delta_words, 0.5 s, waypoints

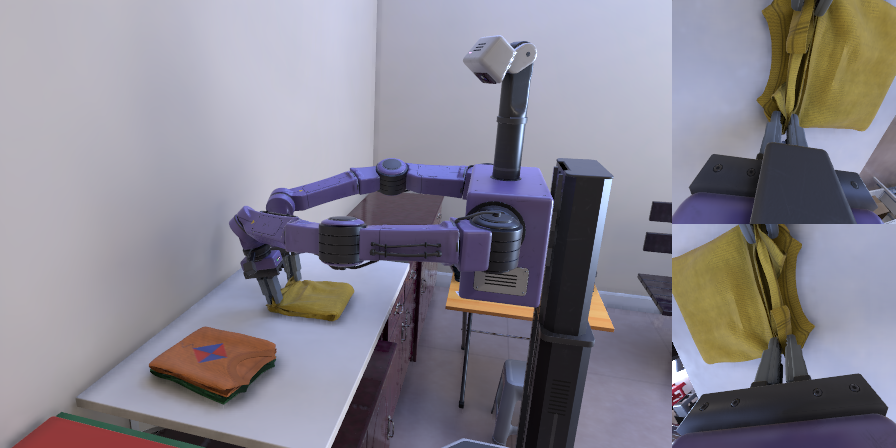R -117 571 1303, 17 95 -25, -93 24 29, 11. L -158 571 1171, 26 96 4, 93 -24 -28, 12. Base. Camera 610, 0 30 95, 100 0 0

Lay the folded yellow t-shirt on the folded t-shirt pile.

R left 14 up 2 away 4 tipaway 0 open 21 L left 14 up 2 away 4 tipaway 0 open 20 B500500500
